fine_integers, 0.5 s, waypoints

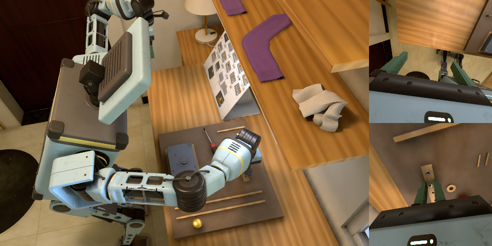R 625 -157 45, 0 0 -100, -100 -6 0, 17. L 316 364 325, 0 0 -100, 0 -100 0, 110. Base. Camera 383 -764 1152, 2 63 -78, 99 -13 -7
62526,-15743,4502,-22832,21568,-25,1691,31596,36447,32453,31409,-7,13,11000,0,0,0

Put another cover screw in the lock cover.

62528,-15775,4164,-22865,21625,-18,526,31685,36431,32415,31419,-16,6,11000,-18,-28,0
